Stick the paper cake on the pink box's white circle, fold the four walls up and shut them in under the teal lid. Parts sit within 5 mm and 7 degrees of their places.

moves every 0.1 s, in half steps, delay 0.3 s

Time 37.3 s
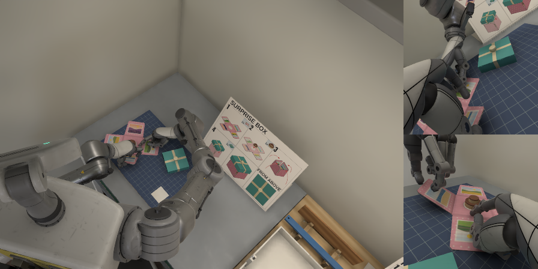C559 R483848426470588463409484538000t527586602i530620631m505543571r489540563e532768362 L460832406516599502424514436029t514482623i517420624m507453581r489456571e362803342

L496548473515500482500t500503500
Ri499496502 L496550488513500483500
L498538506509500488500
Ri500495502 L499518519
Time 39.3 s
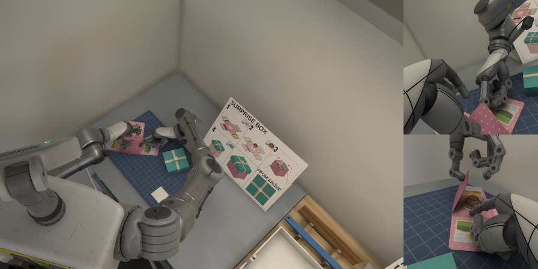C559 R483848426470588463409484538000t527586602i531619631m505543571r489540563e532768362 L460828430543590509442536427026t515479622i517420624m507453581r489456571e361801347

L495476434
L496480415
L498486428
Ri499494502 L499494463
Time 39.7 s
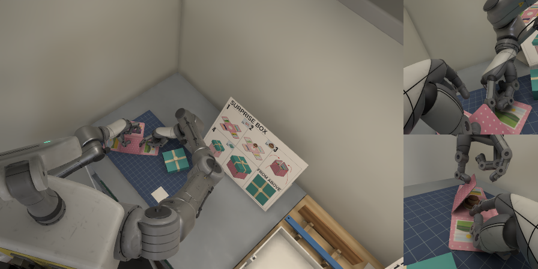C559 R483848426470588463409484537000t527586602i532619631m505543571r489540563e532768362 L460827430546588509445536425026t515479622i517420624m507453581r489456571e361802345

hold
hold
Ri499493502
Ri498493503
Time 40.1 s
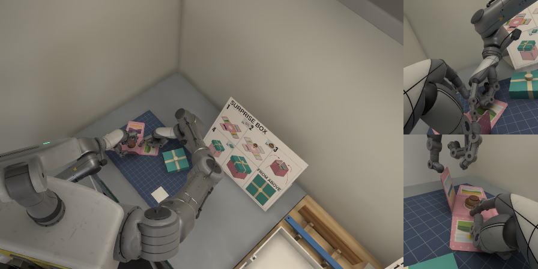C559 R483848426470588463409484538000t527586602i531619631m505543571r489540563e532768362 L459824416546588509445536425026t515479622i517420624m507453581r489456571e360804333

hold
L500498496
Ri498494502
Ri498495502 L501498496
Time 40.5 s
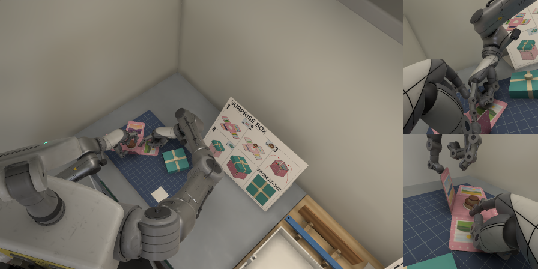C559 R483848426470588463409484537000t527586602i531618631m505543571r489540563e532768362 L459824416546588509445536425026t515479622i517420624m507453581r489456571e360804334

hold
hold
L498488521496502511500
L495478547493504525500
